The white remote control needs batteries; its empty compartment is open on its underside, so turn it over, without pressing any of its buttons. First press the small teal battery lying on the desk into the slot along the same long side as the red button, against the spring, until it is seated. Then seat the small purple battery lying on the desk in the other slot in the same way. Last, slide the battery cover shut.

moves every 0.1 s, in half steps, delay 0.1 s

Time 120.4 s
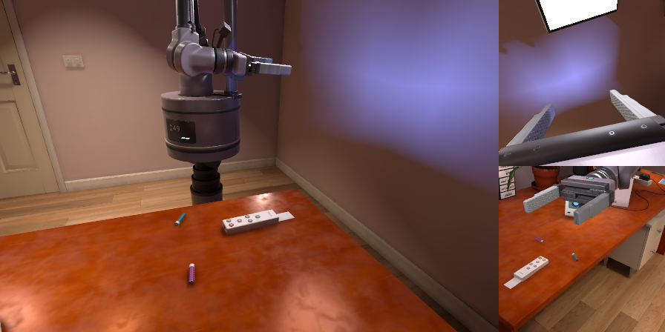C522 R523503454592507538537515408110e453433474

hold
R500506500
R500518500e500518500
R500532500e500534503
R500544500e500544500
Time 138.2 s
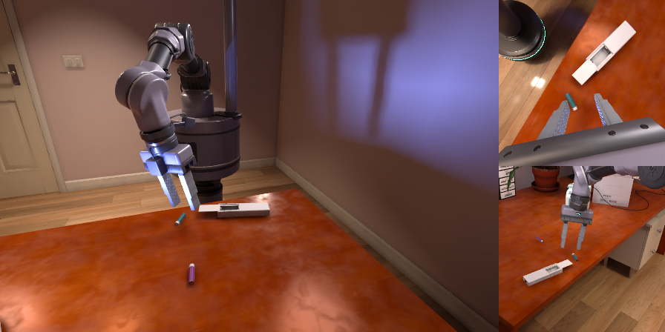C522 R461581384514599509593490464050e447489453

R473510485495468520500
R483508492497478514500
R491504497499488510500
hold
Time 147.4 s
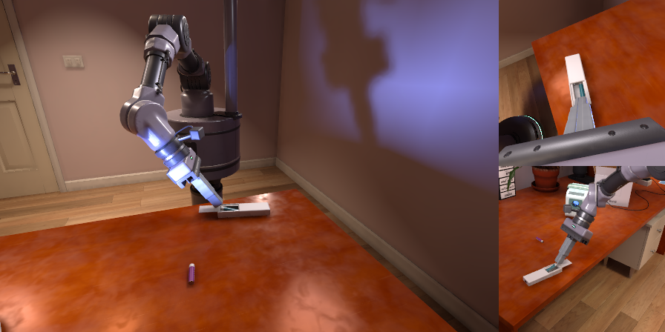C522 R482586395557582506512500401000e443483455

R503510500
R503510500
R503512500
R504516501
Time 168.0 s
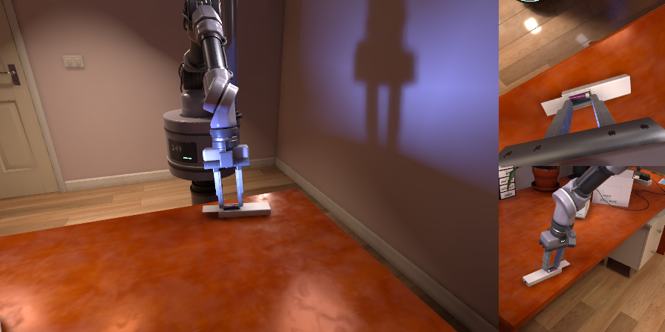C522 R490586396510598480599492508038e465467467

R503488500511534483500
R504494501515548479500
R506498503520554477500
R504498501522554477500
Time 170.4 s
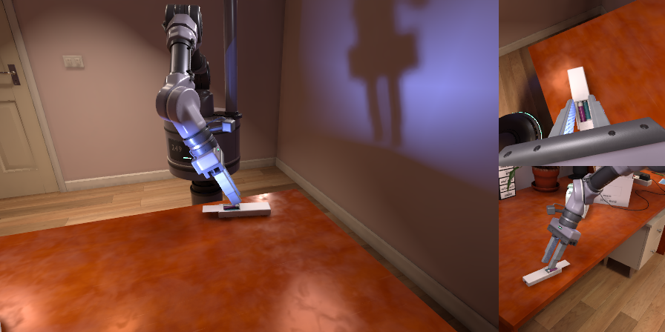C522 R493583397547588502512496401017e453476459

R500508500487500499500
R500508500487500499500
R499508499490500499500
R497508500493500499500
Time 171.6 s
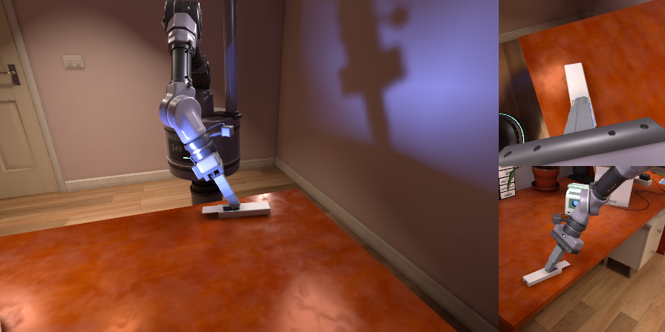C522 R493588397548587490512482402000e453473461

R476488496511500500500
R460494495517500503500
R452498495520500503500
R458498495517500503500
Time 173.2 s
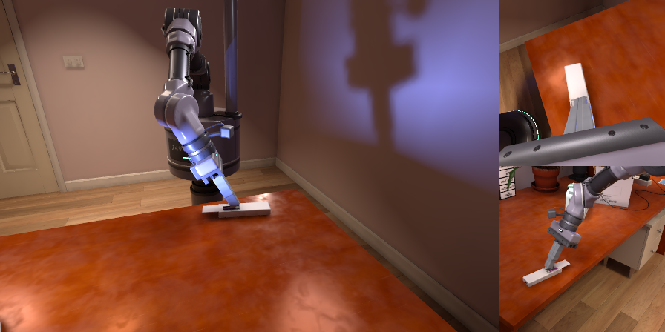C522 R493587396547588502514495401000e453479458

R504508501
R500506503
hold
R499502504
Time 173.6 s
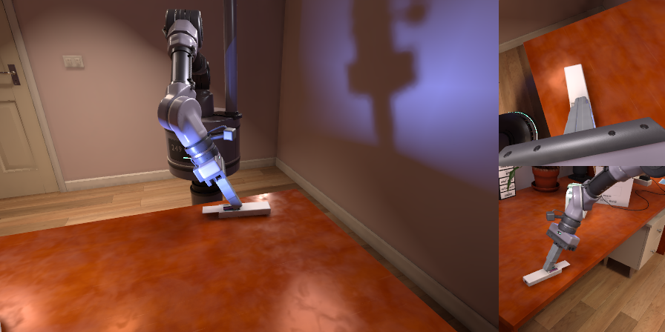C522 R494588397547588502513495401000e454479458

R499504504
hold
R500502503
R500498503
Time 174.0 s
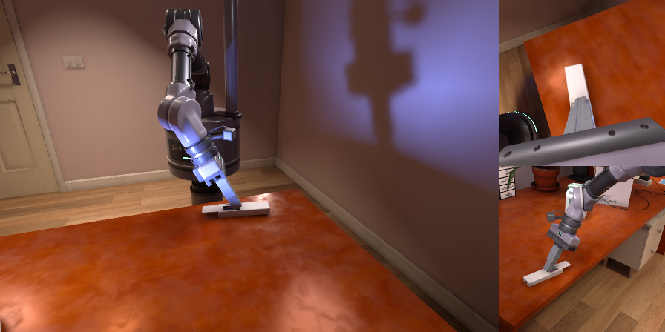C522 R494588397547588502513495401000e454479458

R499492501
R486488497501500501500
R472490495503500500500
R459494493506500500500
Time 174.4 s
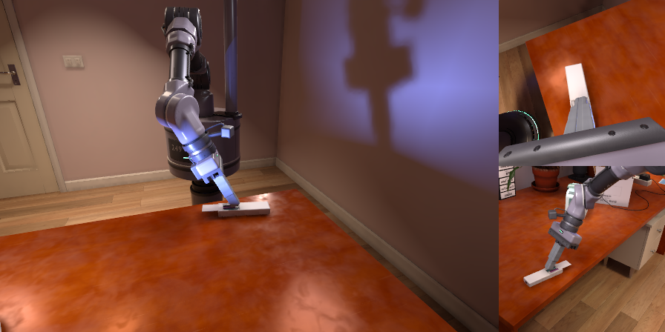C522 R491586397547588503513496401000e452478458

R449496492507500501500
R456498493
R469498495503500500500
R484500499
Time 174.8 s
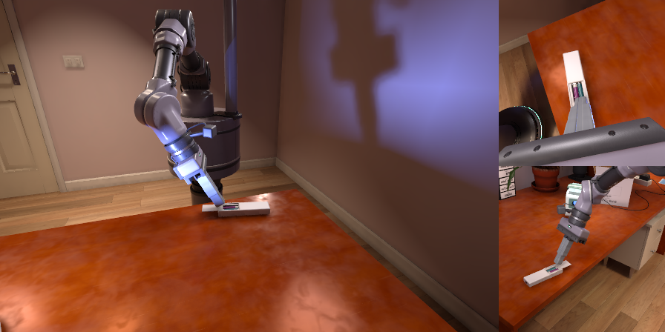C522 R482585396547588505513499401000e447479457

R494502500501500501500
R500500500
hold
R500502500
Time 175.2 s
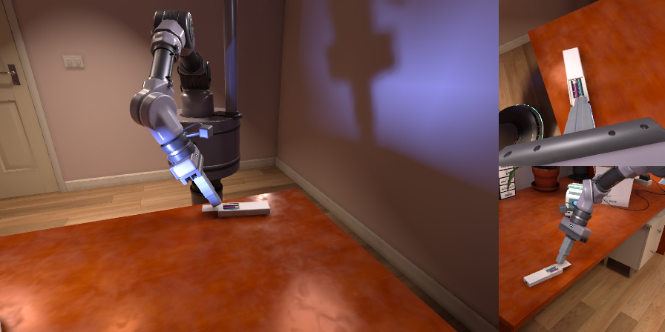C522 R481585395546588506513500401000e446480457

R499506504
R499512507500502500500
R499512504
R501510501
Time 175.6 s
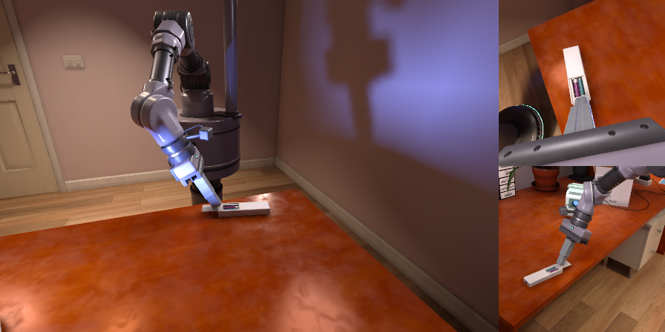C522 R481587396547588506513500401000e446480457

R506506503
R510502501
R513504501
R514504503
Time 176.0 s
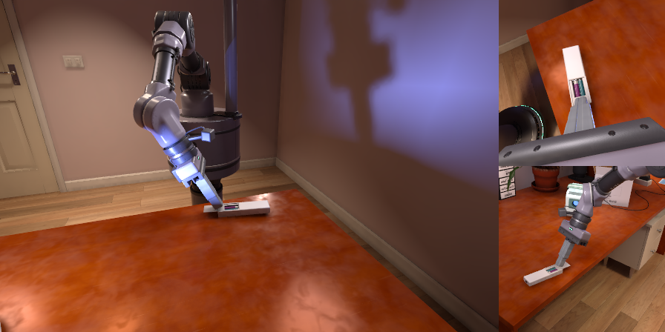C522 R482588396546588506513500401000e447480457

R514504503
R514504503
R514504503
R514502503
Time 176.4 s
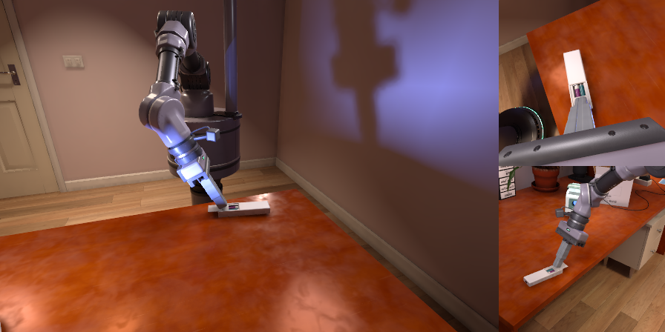C522 R485588397546588506512500401000e448480457

R510496501
R500492500
R484492499
R472494497
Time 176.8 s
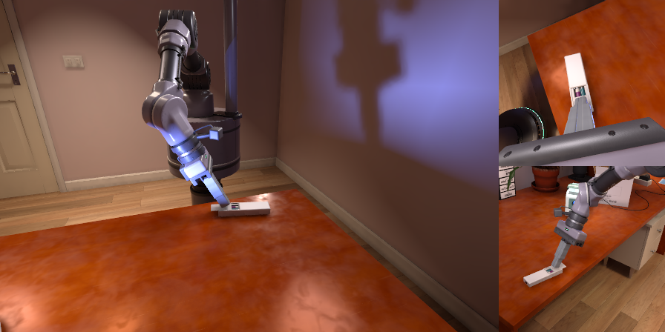C522 R486587397546588506513500401000e449479457

R473500496
R483506497
R491510497
R499510499
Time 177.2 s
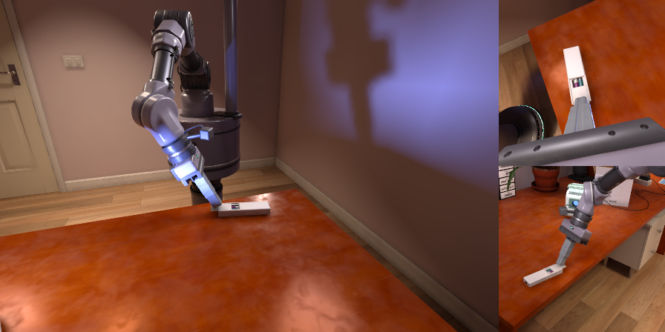C522 R481587396547588506513500401000e446480457

R506506503
R511502503
R514504503
R513504501
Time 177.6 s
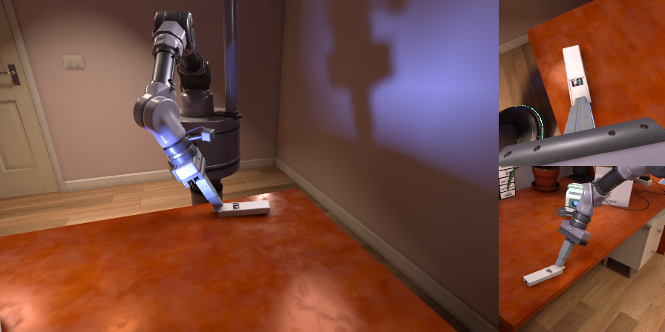C522 R482588396546588506513500401000e447480457

R513504501
R514504503
R514504503
R514502503
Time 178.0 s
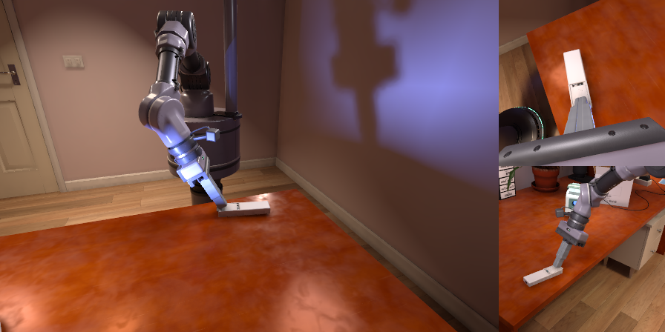C522 R485588397546588506513500401000e448480457

R510496501
R504490501
R497484500
R491480497
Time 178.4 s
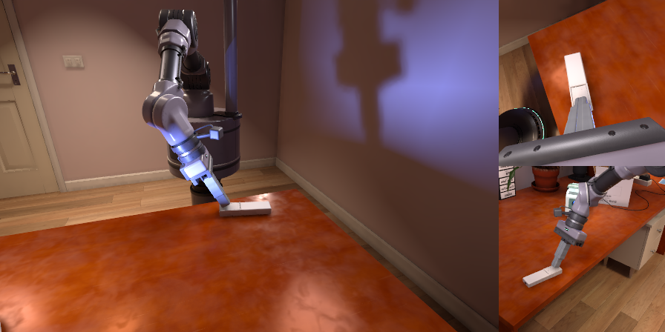C522 R486586397546588506513500401000e449479457

R493486499
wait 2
R500500500500500500540
R500500500500500500540
R500500500500500500540
R500500500500500500540
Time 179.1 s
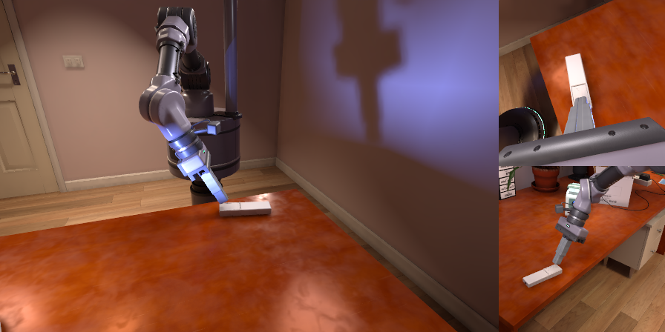C522 R485584397546588506512500401000e449478458

R500500500500500500540
R500500500500500500540
R500502500500500500524
hold
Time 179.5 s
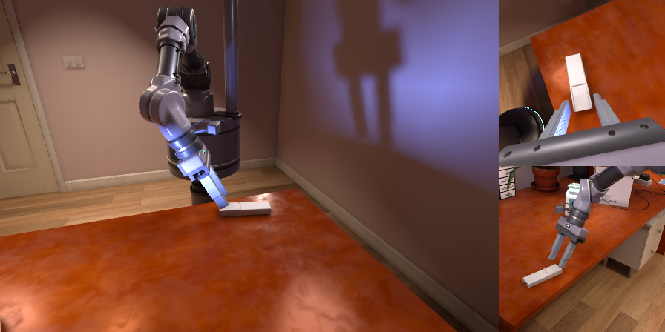C522 R485584397546588506512500401054e449478458

hold
R501500501501500493500
R501502501503500483500
R503504500504500470500
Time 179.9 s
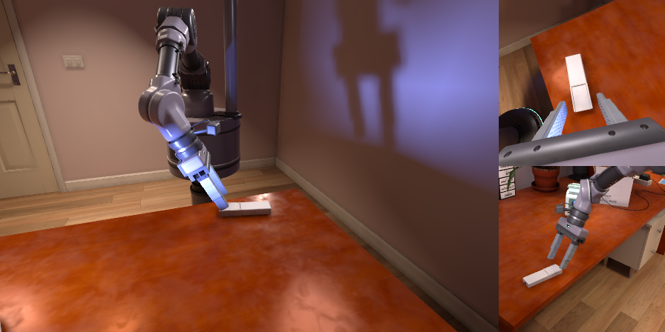C522 R485584397548587506513500401060e448478458

R506506500505500460500
R509510503504500459500
R511514503502502466500
R516518501501502479500
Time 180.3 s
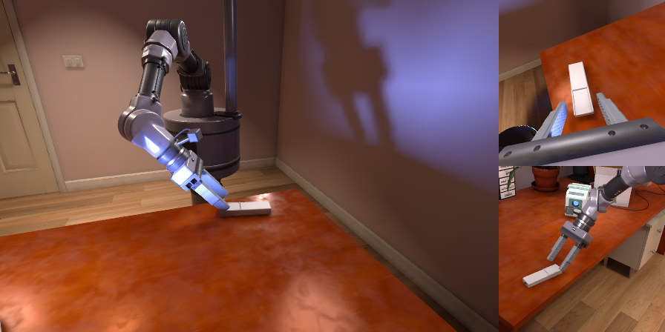C522 R486586397569572509513500401060e441487454

R518522501501500490500
R517518503
R511512503
hold
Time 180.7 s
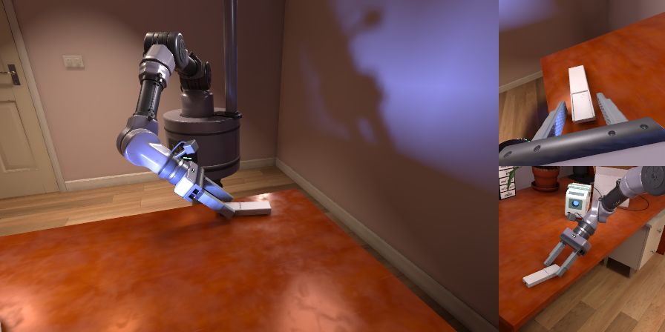C522 R490590398576565510512500401060e440494452

hold
hold
R500500500500500500473
hold
hold
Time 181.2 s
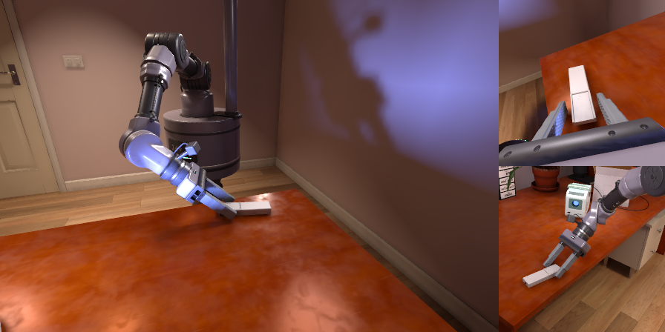C522 R491590398576564509512500401060e441494452

hold
hold
hold
R500494500
R500486500500500503500
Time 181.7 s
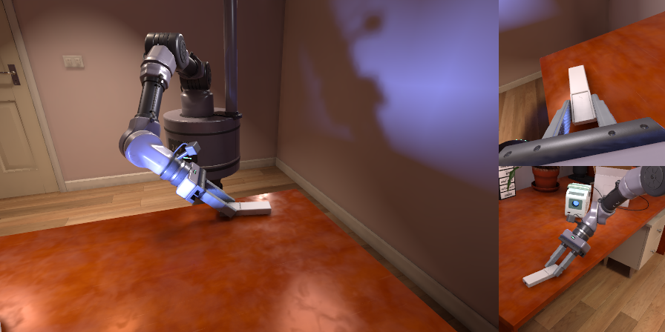C522 R491590398576565509512500401039e441494452

R500474500496498513500
R501458499493496527500
R501446501491496541500
R503442503489494554500
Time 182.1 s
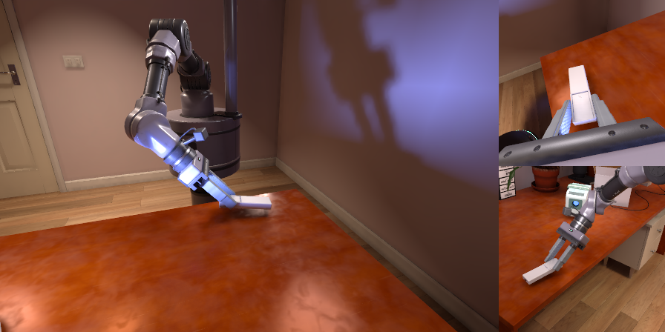C522 R491582398562578507514498401039e446480457

R506442503486492560500
R507448501487492562500
R509454503487492562500
R510460501485492561500
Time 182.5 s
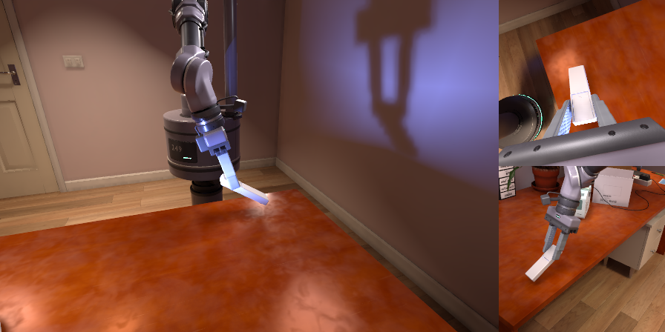C522 R492571399526596502521496402039e457468465

R511466500485492561500
R513474501485494564500
R514484503485494564500
R514492503484492562500
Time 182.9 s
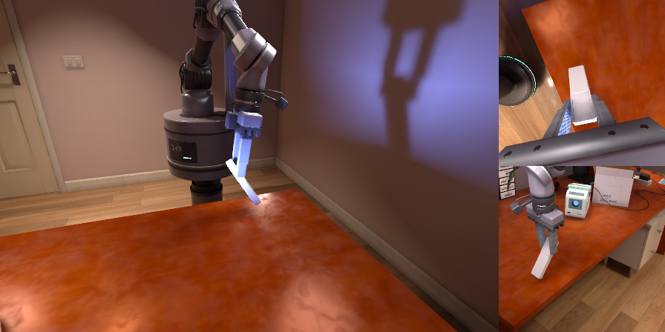C522 R494565399481598491528497404039e473466471

R513498501485492558500
R513506501486494551500
R509516503491496538500
R506520503495498523500
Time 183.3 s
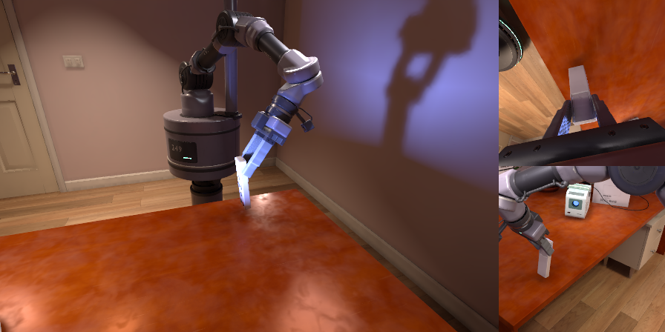C522 R497565400443580479534500406039e491481473

R501518501496500510500
R500514500
R500508500
hold
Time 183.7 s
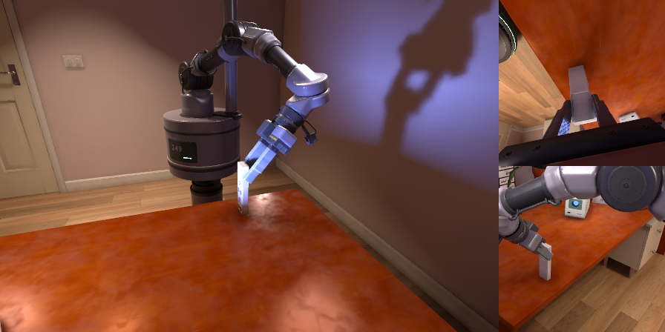C522 R498568400440577478534500406039e493484472

hold
R500500500500500500513
hold
hold
hold
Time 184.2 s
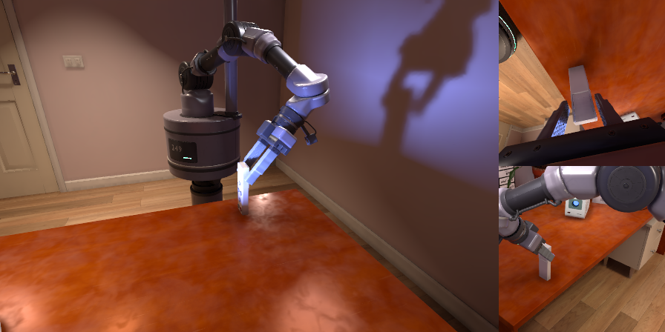C522 R498568400440576478534500406052e493484472

R500502500503500494500
R500502500506500486500
R500502500510500473500
R499506501517500457500
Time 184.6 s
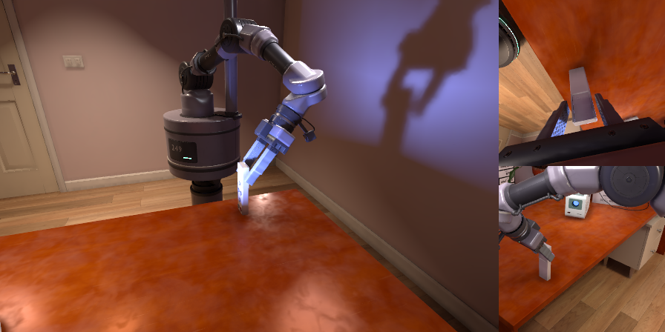C522 R498569400446582480534500406052e492482472

R499506501521500445500
R501506501523500439500
R504504501523500436500
R503502500523500433500
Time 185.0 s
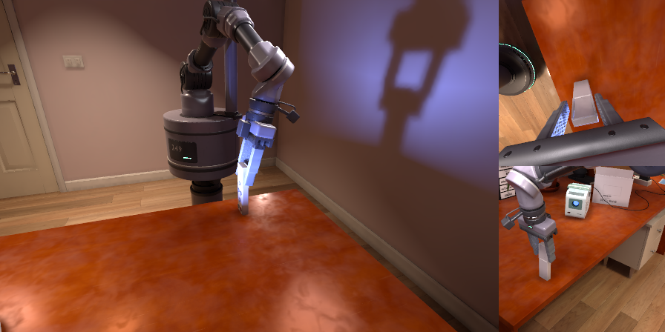C522 R498571401489599497534501406052e475470469

R503502500523500433500
R503502500523500436500
R501500499525500435500
R501500499523500433500
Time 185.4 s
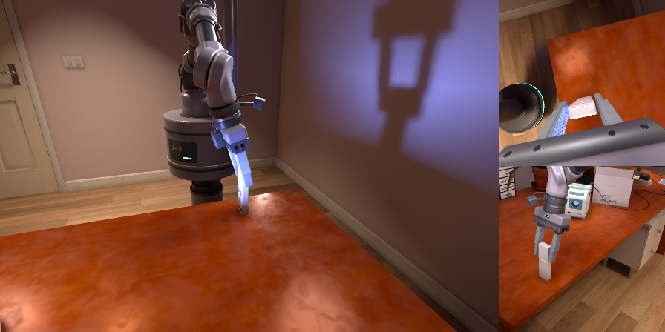C522 R498571401530595512534501406052e463471464

R500500500523500433500
R500500500525500435500
R499500499523502436500
R496500499522502438500
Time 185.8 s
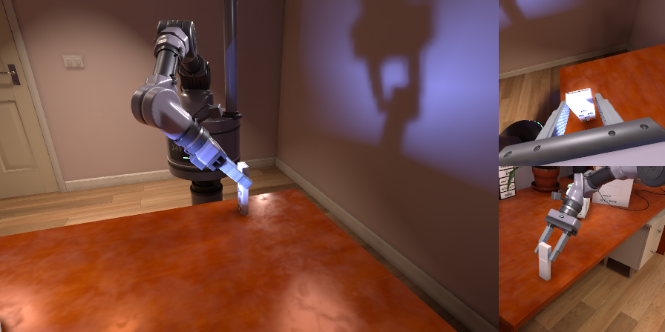C522 R498571400570567526535501406052e449486454

R496498499518500447500
R496500499512500462500
R499500501508502477500
hold
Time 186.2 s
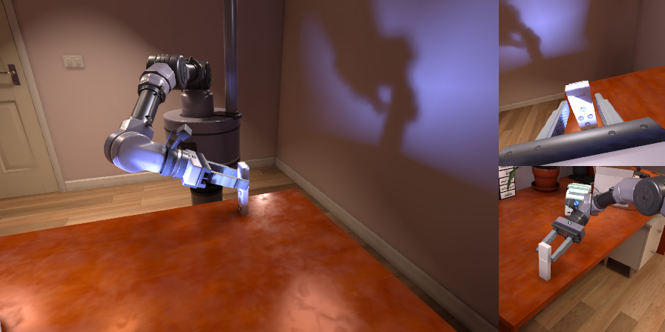C522 R497570400588536532534500406052e440510450

R501500501501500496500
R500500500
hold
hold
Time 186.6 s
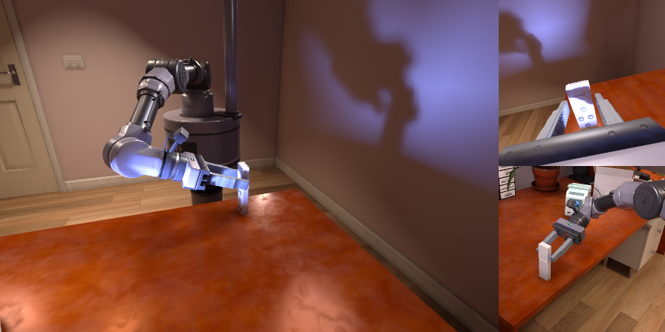C522 R497570400588534532534500406052e440511450

R500500500500500500481
hold
hold
hold
hold
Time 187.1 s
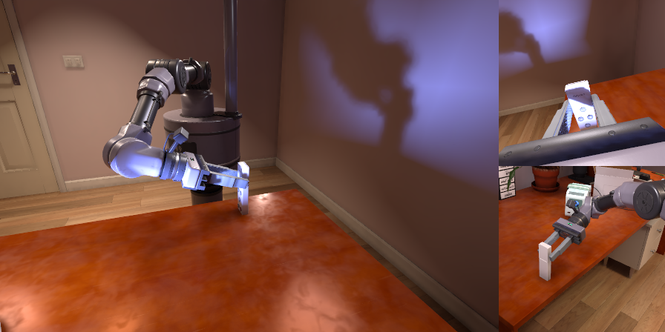C522 R497570400588534532534500406039e440511450

hold
R501498501499500501500
R503490500499500504500
R504482496496500513500
R507480496490498524500
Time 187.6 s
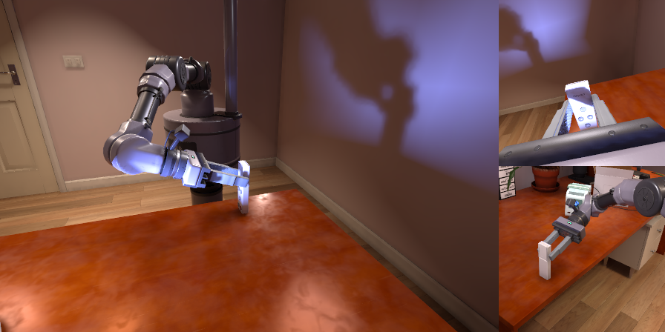C522 R498569400588537531534500406039e440509450

R513482493485498538500
R515492490479498553500
R517504489478498560500
R517512489477498561500
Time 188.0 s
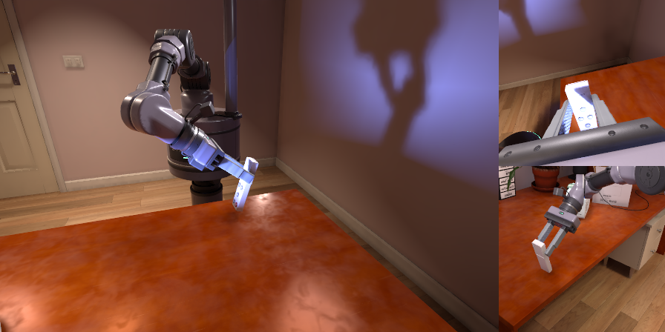C522 R501566398570566526535499406039e447492453

R515520487477498561500
R514526486477500561500
R514534486475498560500
R511540486474498561500
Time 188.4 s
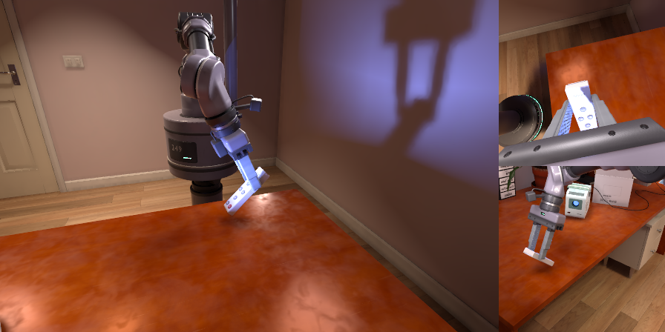C522 R504572395533594513536500407039e461481458

R511548486475498562500
R510554484477498561500
R508554486477498555500
R507550487481498545500
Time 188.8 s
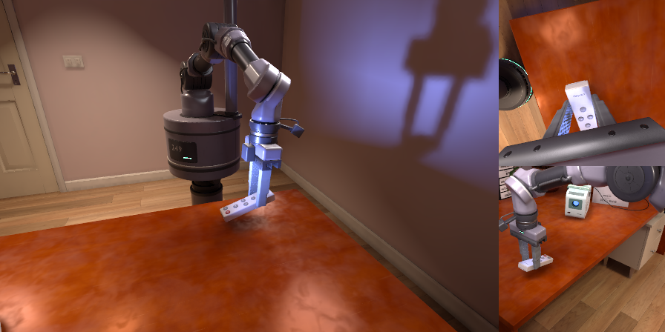C522 R506584392483598493538500408039e482490463

R504542493486500531500
R500534497492500517500
R499522499
R499514499
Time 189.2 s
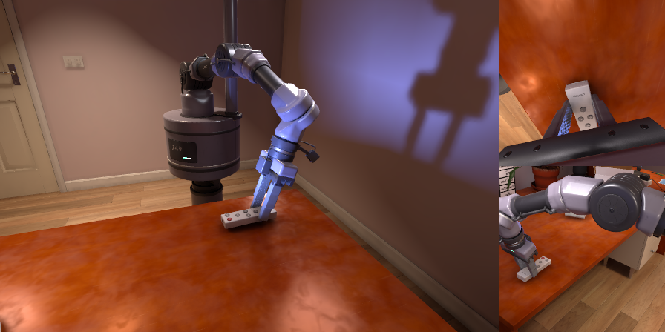C522 R507591390469594487539500408039e488501463

R500508500
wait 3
R500502500500500500531
hold
hold
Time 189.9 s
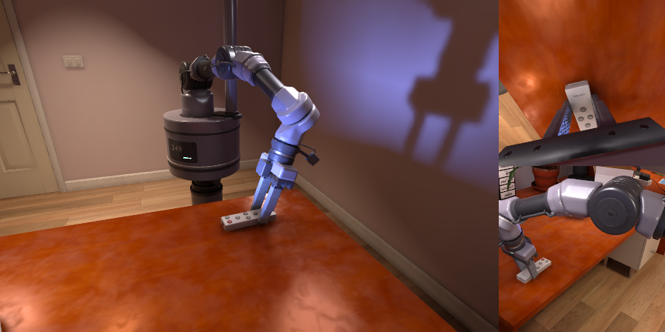C522 R507592390469594487539500408039e489501463

hold
hold
hold
R500496500
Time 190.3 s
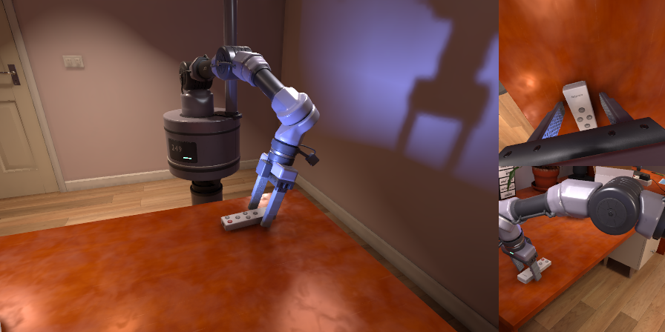C522 R507592390469594487539500408070e488501463

R500490500
R501482501
R503472503
R501458507
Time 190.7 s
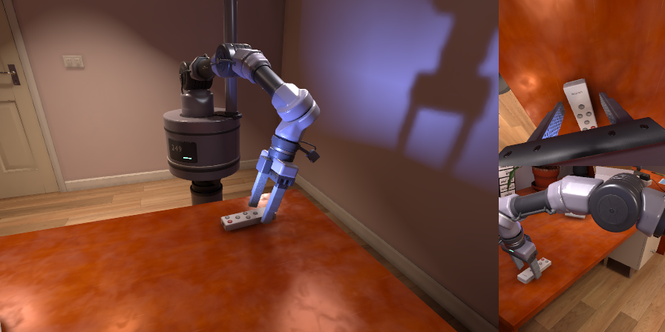C522 R507589391469594487539500408070e488500464

R499446516
R493436524
R488430533
R486432537
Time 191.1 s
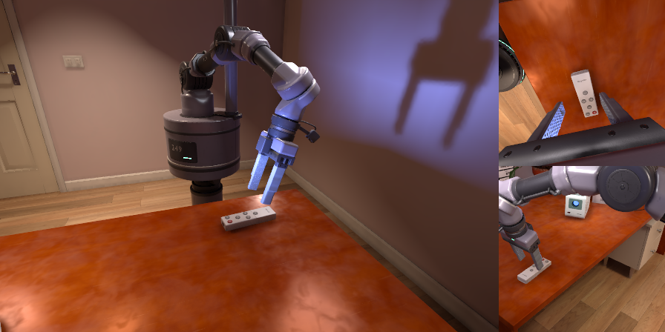C522 R506576395469594486539499408070e487488467

R486442537
R488456530
R490470518
R493484510
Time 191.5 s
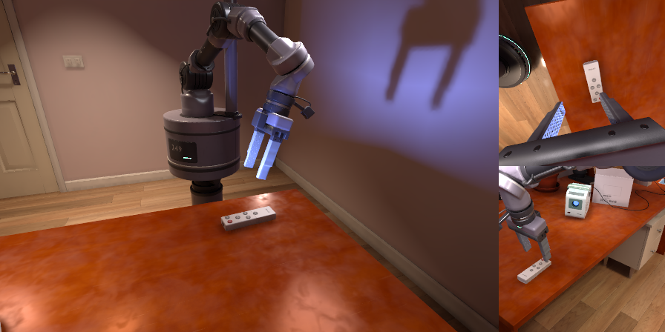C522 R504564402469594486539499408070e484471474

hold
R499500501
hold
hold
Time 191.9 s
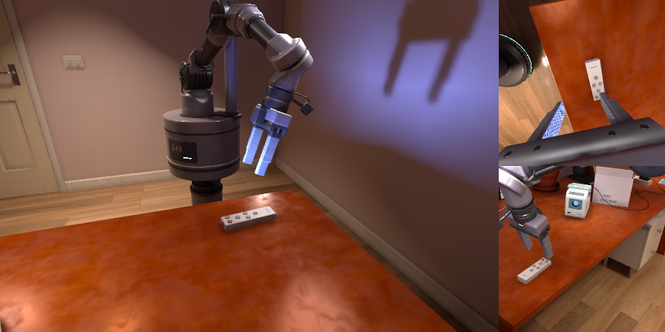C522 R503563403469594487539500408070e484470474

hold
hold
hold
hold
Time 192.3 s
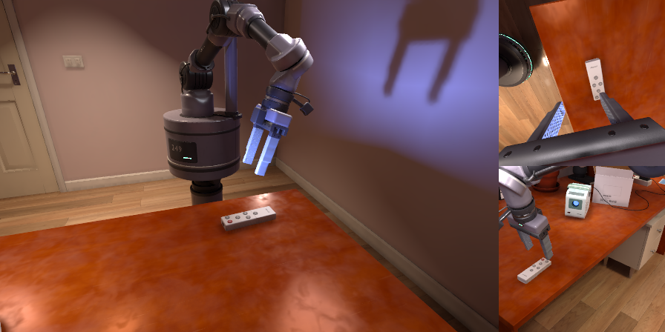C522 R503563402469594487539500408070e484470474

hold
hold
hold
hold
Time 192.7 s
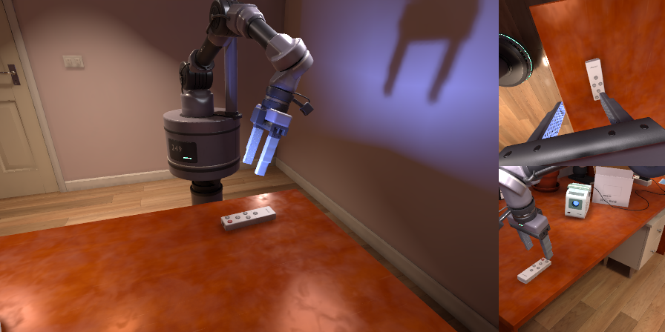C522 R503563402469594487539500408070e484470474

done
